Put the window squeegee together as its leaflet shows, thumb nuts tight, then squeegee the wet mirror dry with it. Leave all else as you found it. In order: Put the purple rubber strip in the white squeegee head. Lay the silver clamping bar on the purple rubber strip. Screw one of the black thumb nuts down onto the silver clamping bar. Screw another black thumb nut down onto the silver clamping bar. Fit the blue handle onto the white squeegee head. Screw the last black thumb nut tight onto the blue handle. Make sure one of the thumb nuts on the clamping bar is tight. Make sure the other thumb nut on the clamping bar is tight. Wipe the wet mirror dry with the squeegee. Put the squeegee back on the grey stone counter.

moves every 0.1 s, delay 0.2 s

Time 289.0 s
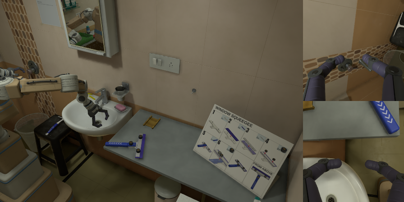C535 R423747543550587496454523414042t500471630i500529630e392649508 L250712646529553580490585448035t500526646i500474647e165677607

R541505468492490489500e502509478
R541505469492490489500e501510479
R540506469491490489500e500511481
R539508469491490489500e498515486
R539510470491491489500e497517492
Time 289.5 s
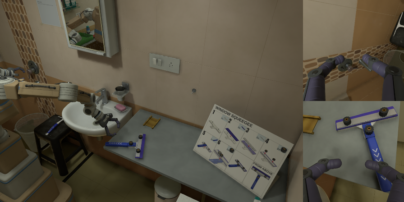C535 R447751526568574495476515404042t500471630i500529630e394655494 L250712646528553580490585448035t500526646i500474647e165677607

R534513474490491489500e495522500
R526515480491492490500e493525505
R514510489495495493500
hold
hold
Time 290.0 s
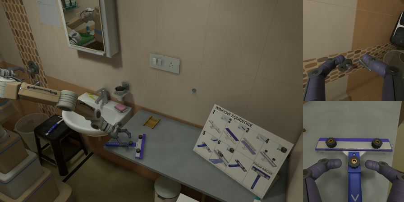C535 R467757512581558493492500400042t500471630i500529630e392665491 L250712646528553580490585448035t500526646i500474647e165677607

hold
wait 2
R498498501
hold
R498498501
hold
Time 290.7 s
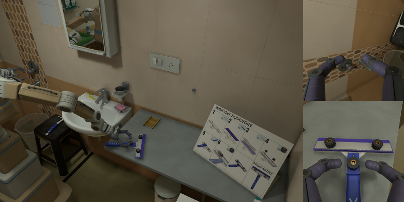C535 R467758512582557494493500400042t500471630i500529630e392667491 L250712646528553580490585448035t500526646i500474647e166677607

hold
hold
R499509498499500500500
R499519497
R499517499
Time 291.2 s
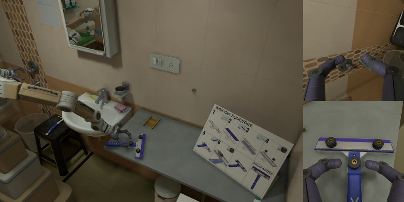C535 R467758512582557494493500400042t500471630i500529630e392667492 L250712646528553580490585448035t500526646i500474647e166677607

R498509500
R498503499
hold
hold
hold
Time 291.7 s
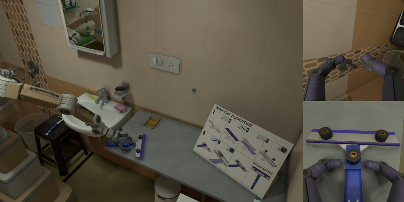C535 R467766512582557494493500400042t500471630i500529630e388674496 L250712646528553580490585448035t500526646i500474647e165677607

hold
hold
R499497500
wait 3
Rt500507500i500495500
hold
hold
Ri500495500
Rt500501500
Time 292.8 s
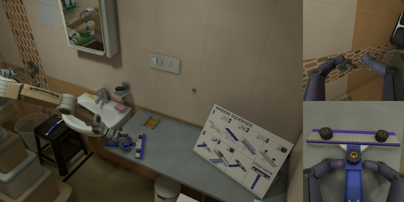C535 R467765512582557494493500400032t500477630i500525630e388674496 L250712646528553580490585448035t500526646i500474647e166677607

Rt500502500i500496500
Rt500498500i500495500
Rt500499499i500498499
Rt500502499i500496498
Rt500505498i500495497
R499494500
R499488499t500505498i500493497
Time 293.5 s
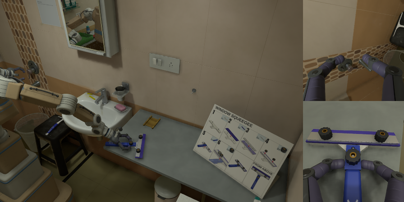C535 R467765512582557494493500400026t500477629i500520630e388674496 L250712646528553580490585448035t500526646i500474647e166677607

R499482499
R498476499i500492497
R498471499t500506498
R499466499i500491497
R499464499i500490496
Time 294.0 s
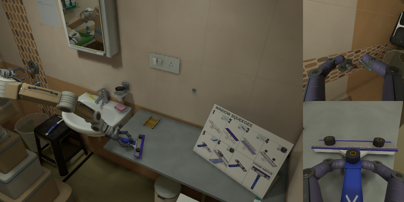C535 R467757512582557494493500400024t500478629i500519630e391668492 L250712646528553580490585448035t500526646i500474647e165677607

R499464499t500507497
R499463500
R499464500
R499472499
R499485500
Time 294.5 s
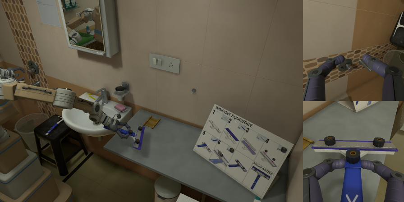C535 R466739512581558494493500400024t500479630i500519630e394655480 L250712646528553580490585448035t500526646i500474647e165677607

hold
hold
R499498499
hold
Rt500509496i500487494
Rt500515492i500479487
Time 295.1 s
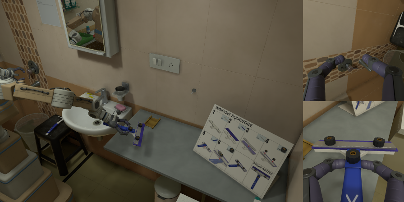C535 R467734512582558494493500400024t500479630i500519630e394652477 L250712646528553580490585448035t500526646i500474647e165677607

Rt500520488i500471480
hold
Rt500521487i500470479
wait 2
R498495500 L498497499
R498489500e499496498 L498491499e501496498
R499481499e498490496 L499483500e502485499
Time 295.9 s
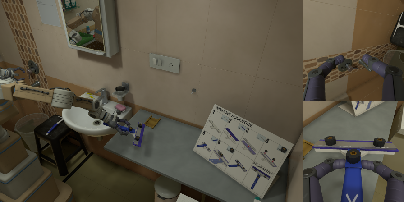C535 R467734512582558494493500400024t500480630i500520631e394652477 L250712646528553580490585448035t500526646i500474647e165677607

R499475498e498484496 L499476500e501481498
R498473499e498483495 L499475499e500486495
R498474500e498483496 L498476499e501487495
R499478499e499485499 L498479499e502478501
R499486500e499491500 L499487500e502479504
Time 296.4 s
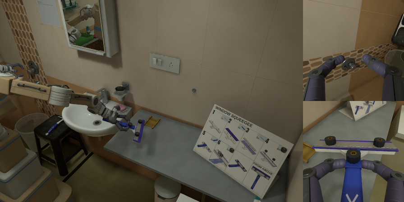C535 R467724512582558494493500400024t500480630i500520631e393646473 L250702646529553580490585448035t500526646i500474647e165671605

Re499499500 Le502492502
hold
R498497499
R498496499
hold
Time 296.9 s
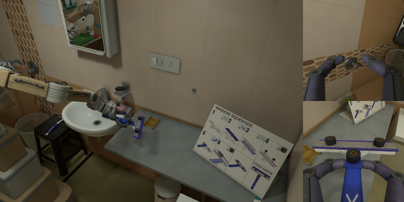C535 R467719512581558494493499400024t500480630i500520631e392641472 L250697646528553580490585448035t500526646i500474647e166664606

L498499499
R496489501
R493477503
R489466505504498499500
R484459508511496498500
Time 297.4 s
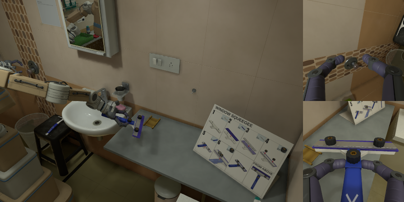C535 R466716512582557494493500400024t500480630i500520631e392641472 L250697646528553580490585448035t500526646i500474647e165664606

R480454510516495498500
R478453511517494499500
R478455512517494499500
R477455513517494499500
R476454513517493500500
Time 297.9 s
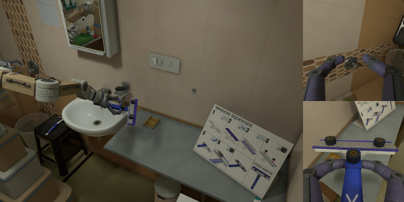C535 R457694518582555514501523403024t500480630i500520631e388629458 L250697646528553580490585448035t500526646i500474647e165664606

R477455513517493501500e483486476
R476455514517493502500e483490478
R476456514517493502500
R476455514517493502500
R475455514517492503500
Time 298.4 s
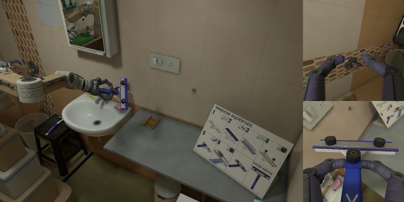C535 R445671526578548540511552415024t500480630i500520631e380619444 L250697646528553580490585448035t500526646i500474647e166664606

R475456514516492503500
R476456514516492504500
R475456515516491504500
R475457515516491505500e491503492
R476457514515492505500
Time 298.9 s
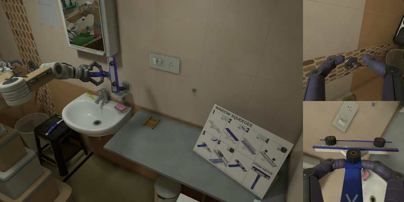C535 R432647534568537564517576437024t500480631i500520631e370615436 L250697646528553580490585448035t500526646i500474647e166664606

R476456514515491505500
R475456514515490506500
R475457514514490506500
R476457515514490506500
R476458515514490507500
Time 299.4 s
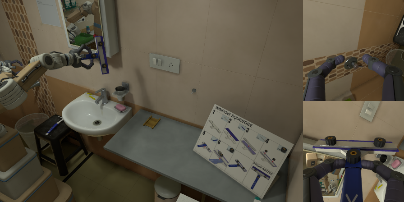C535 R418624543552523582516592464024t500480631i500520631e366616432 L250697646528553580490585448035t500526646i500474647e166665606

R475458515513490507500
R475458514512490507500
R476459514512489507500
R479463513512488507500
R484474508509491506500
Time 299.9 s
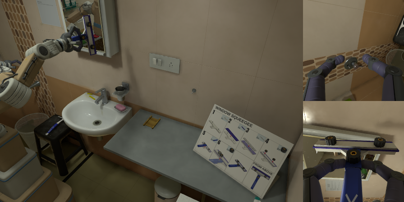C535 R405602551533508594507599489024t500480631i500520631e370617434 L250697646528553580490585448035t500526646i500474647e166665606

R492488503
R497495500
hold
hold
hold
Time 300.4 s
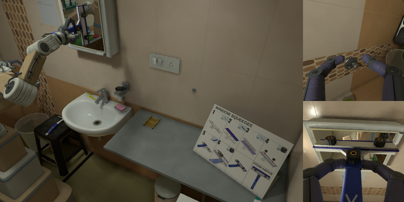C535 R400593555523501597500600499024t500480631i500520631e373618438 L250697646528553580490585448035t500526646i500474647e166665606

hold
R497499499
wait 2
R498496500
R498485505501498500500
R496474510501497500500
R492474515501497500500e523499528
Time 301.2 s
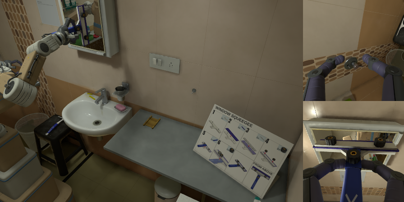C535 R400593555523500597500600499024t500480631i500520631e373618438 L250697646528553580490585448035t500526646i500474647e166665606

R487479517501498499500
R486480516501498499500
R487481514502498500500
R485483515
R482485517501498500500
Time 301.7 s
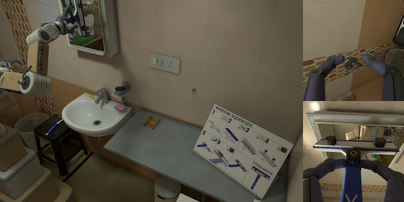C535 R396582563518500598500600500024t500480631i500520631e384617452 L250697646528553580490585448035t500526646i500474647e166664606

R480487518501497500500
R479488520
R473487528502497499500
R466486536502496499500
R462488539502496500500
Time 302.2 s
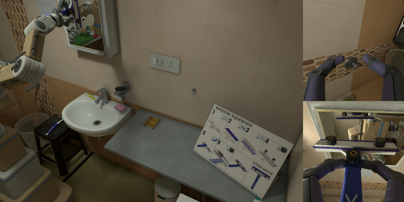C535 R388575573515499599499600501024t500480631i500520631e379600454 L250697646528553580490585448035t500526646i500474647e166664606

R460490539501495500500
R460492539501495499500
R462493538502496499500
R462495540502496500500e493482544
R464496540502495500500e501493548
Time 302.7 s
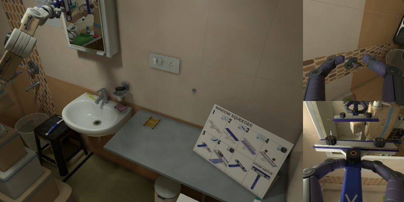C535 R368570595508497600499600503024t500480631i500520631e371579469 L250697646528553580490585448035t500526646i500474647e166664606

R469497539502496500500e504500548
R473497537502496500500e504504547
R482497528502496500500e505508537
R492497521502496499500e506510528
R500497514e506510520
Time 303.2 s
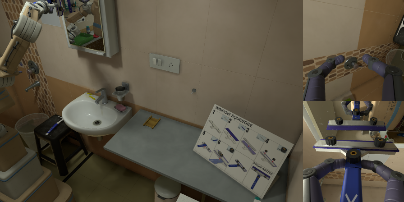C535 R350570618500495600498600505024t500480631i500520631e370574494 L250697647528553580490585448035t500526646i500474647e166664606

R504497508e504508514
R505498503e505507508
R507498501e506506504
R513499497t500520486i500469480
R522499492
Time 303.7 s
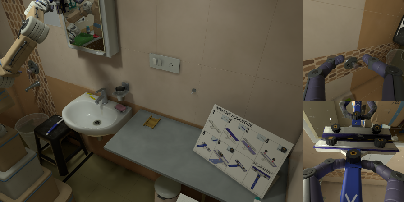C535 R349569625496494600499600506024t500480631i500520630e372579503 L249697646529553580490585448035t500526646i500474647e166665606

R534499485
R542498479
R545498477
R545499478
R544499478
